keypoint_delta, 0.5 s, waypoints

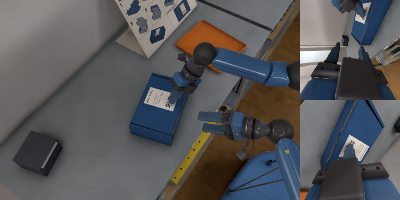R 47 926 584, -45 87 -21, -78 -50 -37, 0. L 142 845 444, -90 31 32, 29 95 -10, 60. Base. Camera 1818, -3 85 53, 100 4 0

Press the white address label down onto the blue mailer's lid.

R578437546496512522427447507 L500500500500499500500499500 B500500500
